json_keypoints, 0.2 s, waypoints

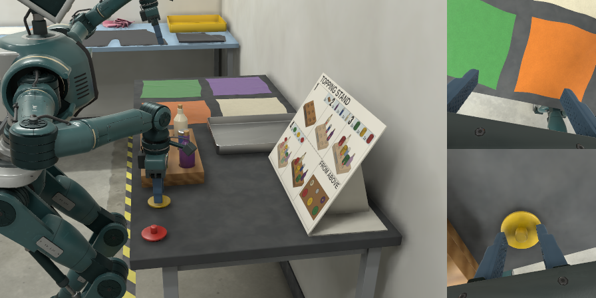R 324 -345 832, 0 1 -100, -13 -99 -1, 40. L 374 462 1056, 24 0 -97, 0 -100 0, 110. Base. Camera 304 -1444 1448, 15 90 -41, 99 -16 1
{"right": {"points": [323.8, -347.1, 952.2, 327.7, -315.7, 832.6, 320.1, -375.0, 831.7]}, "left": {"points": [344.8, 462.1, 1172.1, 374.0, 396.7, 1056.0, 374.2, 526.6, 1055.5]}, "base": [0.0, 0.0, 0.000]}

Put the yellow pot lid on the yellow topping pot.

{"right": {"points": [323.6, -347.2, 944.2, 327.6, -315.7, 824.7, 320.1, -375.0, 823.7]}, "left": {"points": [344.7, 462.1, 1172.1, 374.0, 396.7, 1056.0, 374.1, 526.6, 1055.5]}, "base": [-0.1, 0.0, 0.000]}
